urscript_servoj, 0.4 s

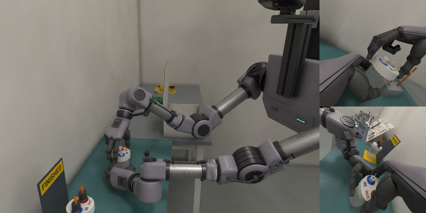R joints 49 -1 77 27 -99 -38, 663 -184 117, 0 0 -100, 65 76 0, 82, tips 15 -2 125, 25 95 125, 5 95 125, -11 40 66, -27 38 60. L joints 47 -21 42 58 -50 -1, 659 -182 59, -20 -93 -30, -97 22 -4, 56, tips 15 -17 124, 24 -88 127, 5 -88 125, -14 -86 122, -35 -82 111. Torso joints 406. Base. Camera 732 624 594, -25 -91 -33, -96 27 0
servoj([0.8612, -0.0113, 1.3389, 0.4731, -1.7226, -0.6641]) # right
rq_move(38) # right
set_thumb([0.015, -0.002, 0.125]) # right
set_index([0.025, 0.095, 0.125]) # right
set_middle([0.005, 0.095, 0.125]) # right
set_ring([-0.011, 0.040, 0.066]) # right
set_little([-0.027, 0.038, 0.060]) # right
servoj([0.8193, -0.3677, 0.7375, 1.0204, -0.8782, -0.0088]) # left
rq_move(106) # left
set_thumb([0.015, -0.017, 0.124]) # left
set_index([0.024, -0.088, 0.127]) # left
set_middle([0.005, -0.088, 0.125]) # left
set_ring([-0.014, -0.086, 0.122]) # left
set_little([-0.035, -0.082, 0.111]) # left
set_torso([0.406])
set_base([0.000, 0.000, 0.0000])

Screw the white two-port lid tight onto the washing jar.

servoj([0.8616, -0.0090, 1.3390, 0.4751, -1.7253, -0.6567]) # right
rq_move(48) # right
set_thumb([0.015, 0.000, 0.125]) # right
set_index([0.024, 0.090, 0.125]) # right
set_middle([0.005, 0.092, 0.125]) # right
servoj([0.8084, -0.3685, 0.7433, 1.0208, -0.8774, -0.0177]) # left
rq_move(145) # left
set_thumb([0.018, -0.071, 0.098]) # left
set_index([0.026, -0.066, 0.126]) # left
set_middle([0.005, -0.059, 0.118]) # left
set_ring([-0.015, -0.077, 0.121]) # left
set_little([-0.036, -0.086, 0.109]) # left
set_base([0.000, 0.000, -0.0002])
